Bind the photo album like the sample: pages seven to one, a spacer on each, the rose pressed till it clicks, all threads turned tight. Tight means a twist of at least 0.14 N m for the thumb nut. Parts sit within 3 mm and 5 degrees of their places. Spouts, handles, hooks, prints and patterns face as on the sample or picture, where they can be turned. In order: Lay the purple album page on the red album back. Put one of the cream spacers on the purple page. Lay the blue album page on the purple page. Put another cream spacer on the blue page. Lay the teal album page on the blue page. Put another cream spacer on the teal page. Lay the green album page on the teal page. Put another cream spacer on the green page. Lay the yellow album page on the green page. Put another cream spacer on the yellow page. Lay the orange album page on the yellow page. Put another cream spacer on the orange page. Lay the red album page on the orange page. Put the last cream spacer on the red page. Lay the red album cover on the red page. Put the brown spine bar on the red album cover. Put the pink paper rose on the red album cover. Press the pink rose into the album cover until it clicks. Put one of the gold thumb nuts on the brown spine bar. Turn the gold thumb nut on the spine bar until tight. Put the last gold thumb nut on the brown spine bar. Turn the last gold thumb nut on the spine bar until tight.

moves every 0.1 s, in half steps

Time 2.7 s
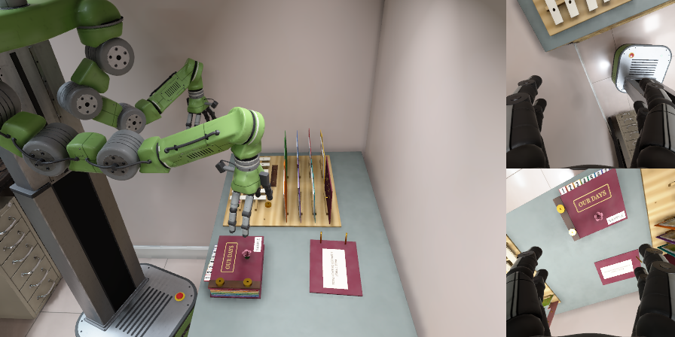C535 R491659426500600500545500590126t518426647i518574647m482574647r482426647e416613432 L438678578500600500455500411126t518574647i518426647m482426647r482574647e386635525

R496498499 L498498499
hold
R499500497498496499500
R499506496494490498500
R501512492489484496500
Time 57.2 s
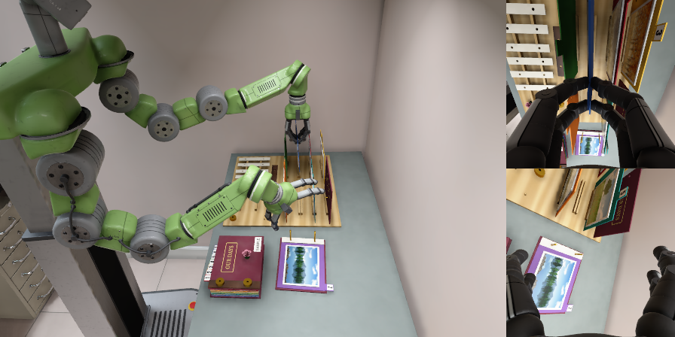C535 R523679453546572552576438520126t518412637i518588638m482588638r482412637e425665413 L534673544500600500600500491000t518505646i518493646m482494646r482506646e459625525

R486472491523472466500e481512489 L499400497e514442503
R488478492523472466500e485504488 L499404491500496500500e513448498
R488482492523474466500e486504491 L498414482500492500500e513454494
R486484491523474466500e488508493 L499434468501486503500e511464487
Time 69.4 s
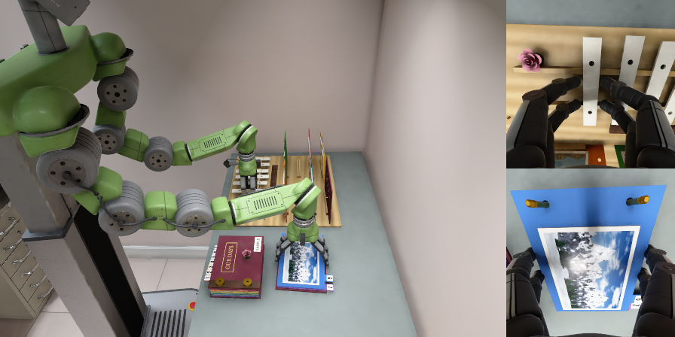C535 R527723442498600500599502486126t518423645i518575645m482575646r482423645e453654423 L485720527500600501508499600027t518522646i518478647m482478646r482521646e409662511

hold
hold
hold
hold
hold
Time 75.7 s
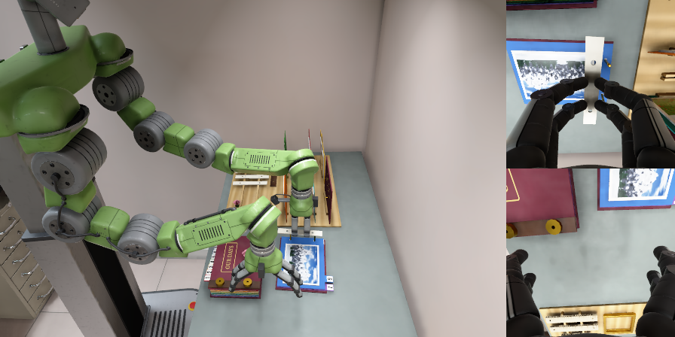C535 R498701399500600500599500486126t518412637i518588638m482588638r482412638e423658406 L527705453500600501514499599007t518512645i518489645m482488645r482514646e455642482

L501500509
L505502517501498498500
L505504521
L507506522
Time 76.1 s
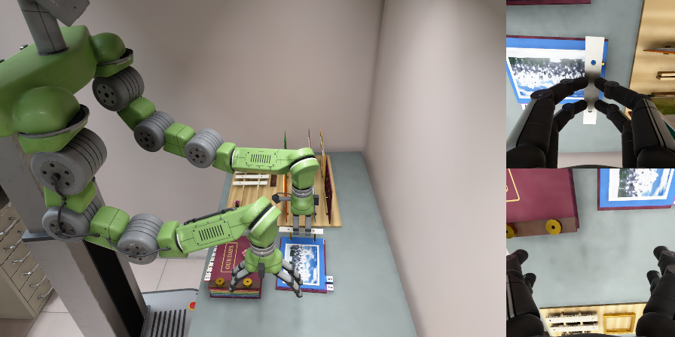C535 R498701399500600500599500486126t518412637i518588638m482588638r482412638e423658406 L528706457501600501513499599007t518512645i518489645m482488645r482514646e455643484

L507506522500498500500
L508506520
L503506514503498499500
L500504506
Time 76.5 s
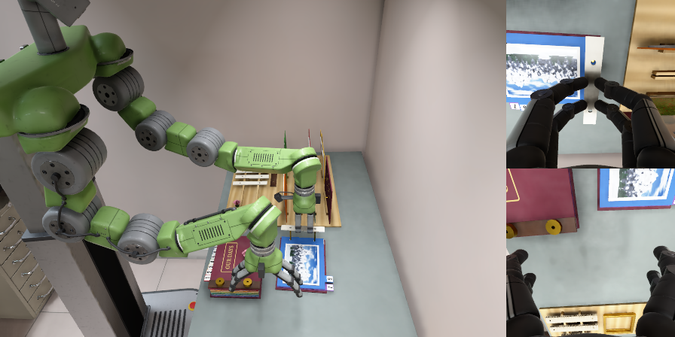C535 R498701399500600500599500486126t518412637i518588638m482588638r482412638e423658406 L530708460501600502511498599007t518512645i518489645m482488645r482514646e457643485

L497504501
L497506501
L497508501
L497510501
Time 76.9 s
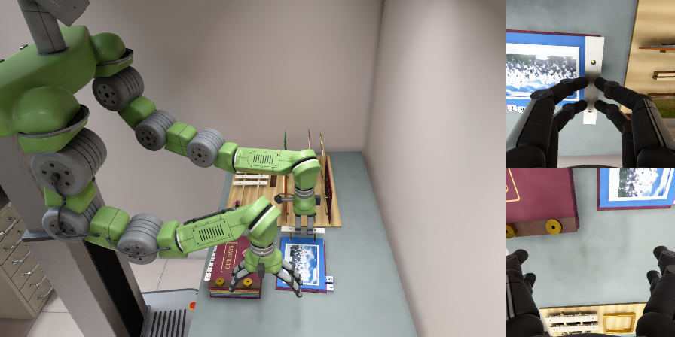C535 R498701399500600500599500486126t518412637i518588638m482588638r482412638e423658406 L530710460501600502511498599007t518512645i518489645m482488645r482514646e457643485

L497516501
L497520501
L497514501
hold
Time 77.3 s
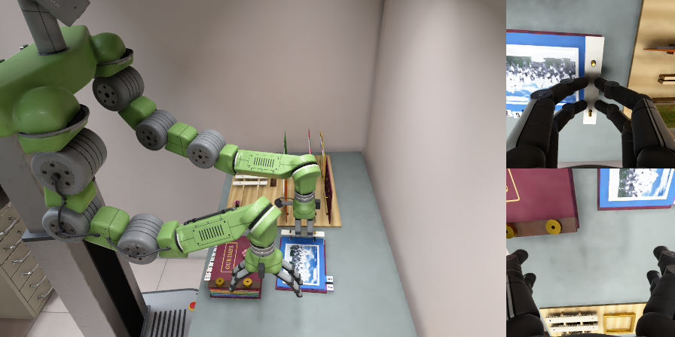C535 R498701399500600500599500486126t518412637i518588638m482588638r482412638e423658406 L530714460501600502511498599007t518512645i518489645m482488645r482514646e457644485

hold
hold
L497504501
L497512501498500499500
L497520501
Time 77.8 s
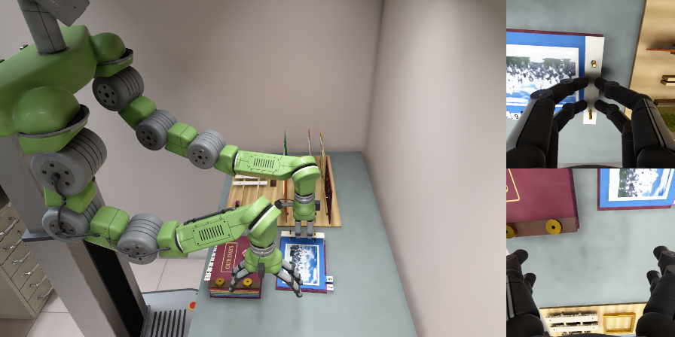C535 R498701399500600500599500486126t518412637i518588638m482588638r482412638e423658406 L530716460501600502511498599007t518512645i518489645m482488645r482514646e457645485

L497526503
L497524503
L497516501
hold
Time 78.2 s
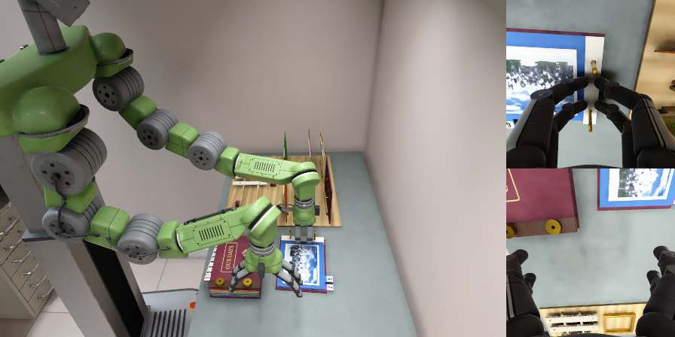C535 R498701399500600500599500486126t518412637i518588638m482588638r482412638e423658406 L530720460501600502511498599007t518512645i518489645m482488645r482514646e457646485

hold
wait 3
Lt500500499i500503499m500502499r500496498
Lt500506501i500495501m500496501r500503500
Lt500509501i500490501m500491501r500507500
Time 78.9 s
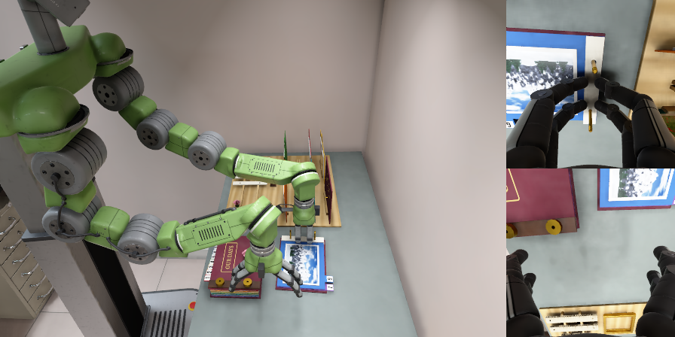C535 R498701399500600500599500486126t518412637i518588638m482588638r482412638e423658406 L530720460501600501511498599008t518513645i518489645m482487645r482514646e457646485

Li500489501m500490501r500509501
Lt500505501m500493501r500506501
hold
Li500499500
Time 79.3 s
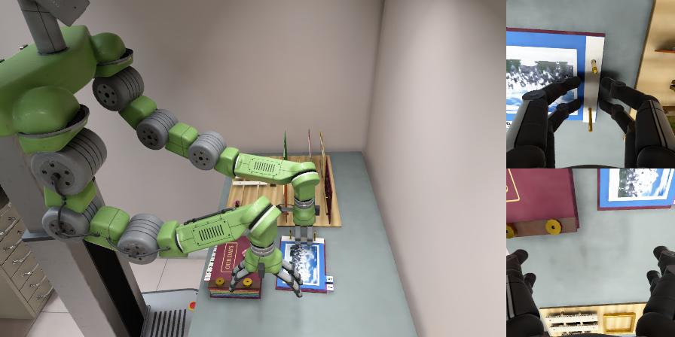C535 R498701399500600500599500486126t518412637i518588638m482588638r482412638e423658406 L530720460501600501511498599027t518521647i518478646m482478646r482521646e457646485

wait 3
L497492501
L497482501
L497470503
R499498504 L496458505500504500500
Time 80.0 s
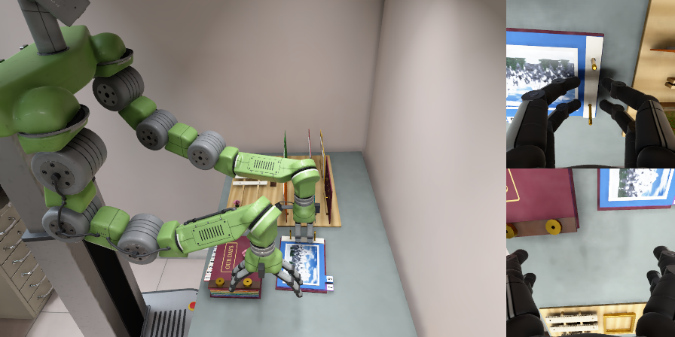C535 R498701399500600500599500486126t518412637i518588638m482588638r482412638e423658406 L530717460501600501511498599027t518521647i518478646m482478646r482521646e457646485

R504498512 L499444510500510500500
R511498523 L498432516499518502500
R519498541 L499424527499530502500
R528498559 L500418536502538501500
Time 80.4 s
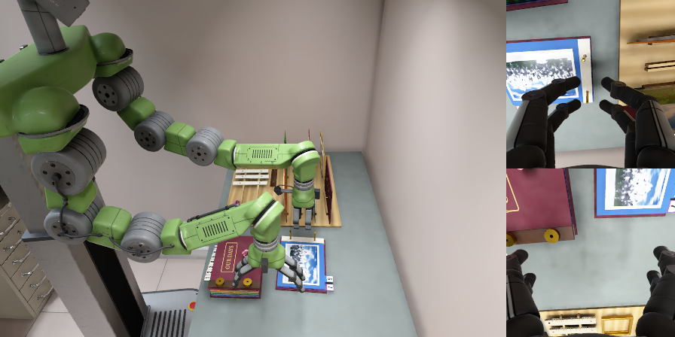C535 R500701404500600500599500486126t518412637i518588638m482588638r482412638e426657408 L530703463501600501525499597027t518521647i518478646m482478646r482521646e456642487

R535498574 L500414542502546501500
R542498585 L500414547499550502500
R545498588 L499422555499552502500
R544498590 L501434562501554503500
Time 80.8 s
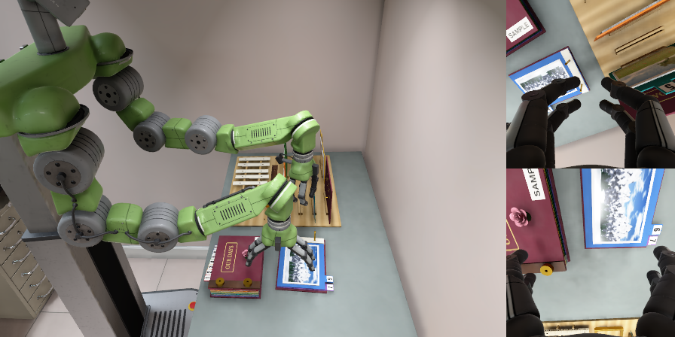C535 R510701421499600500599501486126t518412637i518588638m482588638r482412638e435654413 L531685473502600500558499581027t518521647i518478646m482478646r482521646e455634492

R546498591 L501452573501554503500
R547498589e554486539 L503466582501554503500
R545498588 L502482590502554501500
R544498586 L502490596500552500500
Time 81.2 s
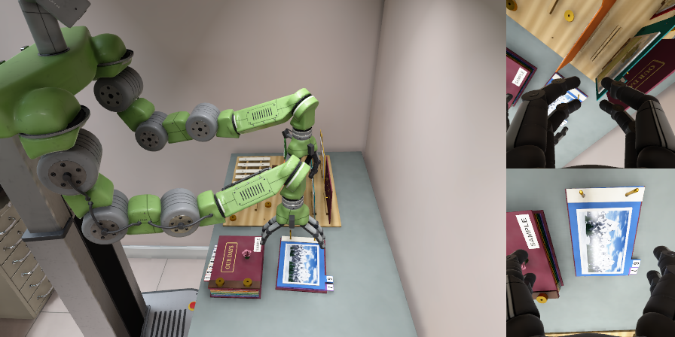C535 R520702441499600500599501486126t518412637i518588638m482588638r482412638e447650422 L532677491501600500586499551027t518521647i518478646m482478646r482521646e455628500

R538496577 L503494599499552502500
R530496564 L503496597502552501500
R522498544 L507498592502550501500
R514498526 L510500584502546501500
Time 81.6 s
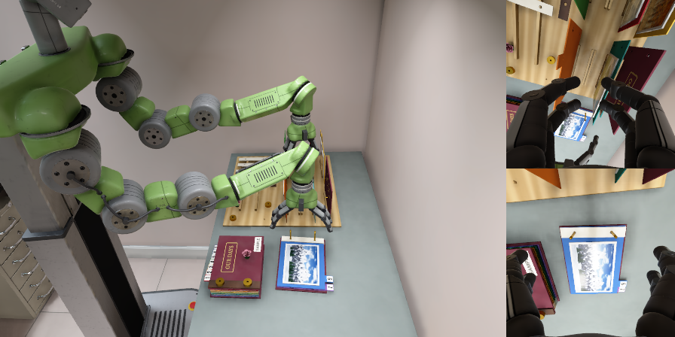C535 R528701455499600500599501486126t518412637i518588638m482588638r482412638e455644429 L533677512500600500599500515027t518521647i518478646m482478646r482521646e456624509

R505498510 L514500567500538500500
L515502546500528500500
L516504527501516498500
L513504511501508498500
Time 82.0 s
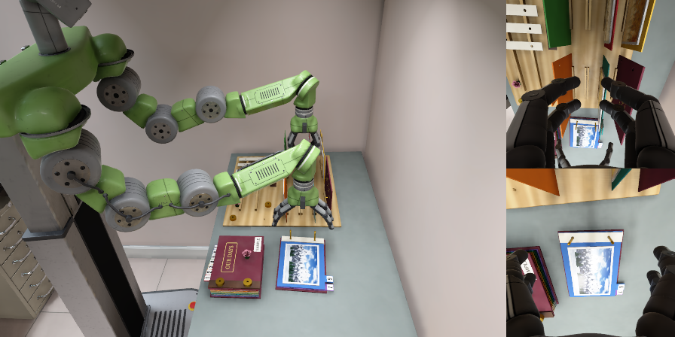C535 R529701457500600500599500486126t518412637i518588638m482588638r482412638e456644430 L537678524500600499600500492027t518521647i518478646m482478646r482521646e460621515

L506500502
L501498498
hold
hold
hold
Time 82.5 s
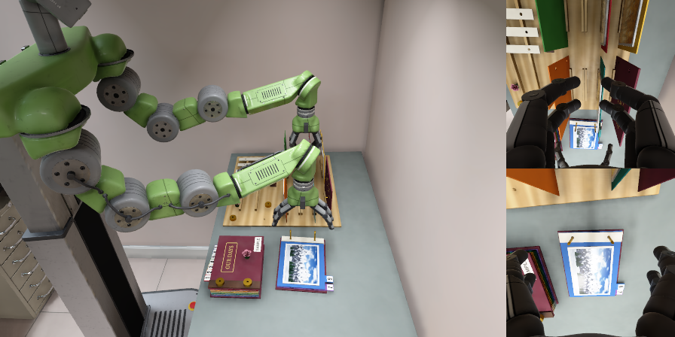C535 R529701457500600500599500486126t518412637i518588638m482588638r482412638e456644430 L538678524500600500600500491027t518521647i518478646m482478646r482521646e461621515

hold
L497498497
R497500497 L498498495
hold
L496498499
hold
